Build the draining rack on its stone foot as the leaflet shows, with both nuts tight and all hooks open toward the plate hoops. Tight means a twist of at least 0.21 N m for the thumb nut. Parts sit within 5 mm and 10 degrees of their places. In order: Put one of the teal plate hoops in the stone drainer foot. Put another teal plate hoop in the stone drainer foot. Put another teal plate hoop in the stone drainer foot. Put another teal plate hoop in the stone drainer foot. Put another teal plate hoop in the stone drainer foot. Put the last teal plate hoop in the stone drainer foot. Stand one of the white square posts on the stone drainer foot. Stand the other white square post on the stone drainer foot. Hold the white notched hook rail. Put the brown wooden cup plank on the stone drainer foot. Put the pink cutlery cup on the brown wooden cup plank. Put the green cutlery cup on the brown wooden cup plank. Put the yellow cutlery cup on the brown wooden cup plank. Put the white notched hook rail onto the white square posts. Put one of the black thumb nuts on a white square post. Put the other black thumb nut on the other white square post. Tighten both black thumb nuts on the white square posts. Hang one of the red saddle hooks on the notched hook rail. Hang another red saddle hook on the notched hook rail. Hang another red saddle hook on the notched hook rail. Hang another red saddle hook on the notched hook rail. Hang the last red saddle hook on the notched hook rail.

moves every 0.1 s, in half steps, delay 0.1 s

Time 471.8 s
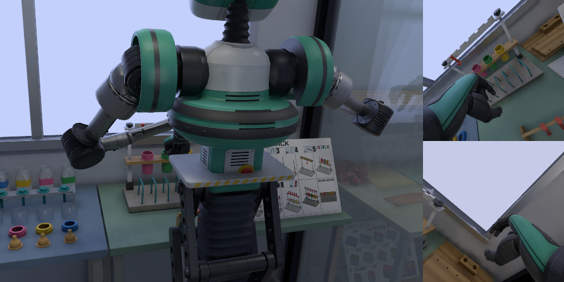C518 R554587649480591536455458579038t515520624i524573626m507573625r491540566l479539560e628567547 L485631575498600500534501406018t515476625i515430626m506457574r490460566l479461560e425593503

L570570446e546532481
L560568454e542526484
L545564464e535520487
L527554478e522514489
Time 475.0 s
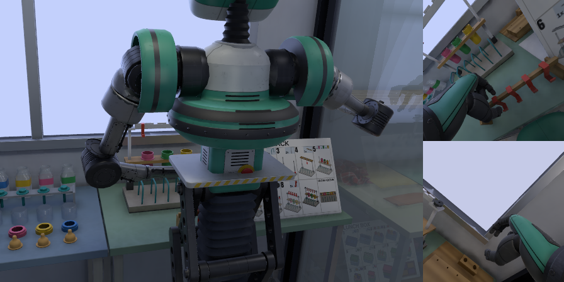C518 R554587649480591536455458579038t515520624i524573626m507573625r491540566l479539560e628567547 L499664563497600501529502404018t515476625i515430626m506457574r490460566l479461560e434599498

Lt500493500i500507500
Li500507499
Lt500494499i500508499
Lt500494500i501506500
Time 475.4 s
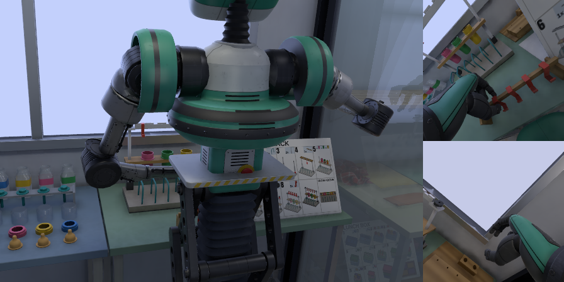C518 R554587649480591536455458579038t515520624i524573626m507573625r491540566l479539560e628567547 L499664563497600501529502404008t515470625i515437625m506457574r490460566l479461560e434599498

Lt500495500
Lt500498499i500502499
Lt501495497i501507497m500500498r500499498l500500498
Lt501494497m500500497r500500497
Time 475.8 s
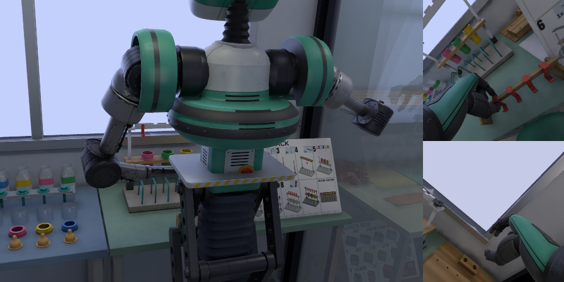C518 R554587649480591536455458579038t515520624i524573626m507573625r491540566l479539560e628567547 L499664563497600501529502404004t515468625i516440626m506457574r490460566l479461560e434599498

Lt501492498i501507498m500500497r500500497l501500497
Lm500500497r500500497
Lm500500497r500500497l501499498
Lm500500497r500500497l500500498
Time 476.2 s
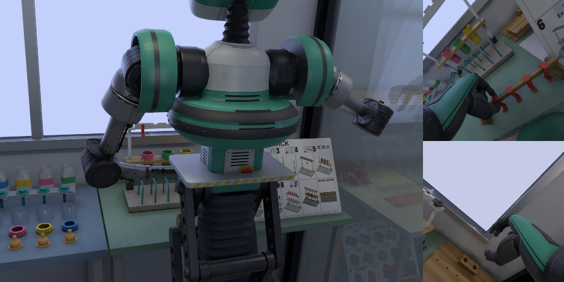C518 R554587649480591536455458579038t515520624i524573626m507573625r491540566l479539560e628567547 L499664563497600501529502404003t515467624i516441625m506456570r490460562l479461556e434599498

hold
L501494498m500500497r500499498l500500498
L501488498
L499476498
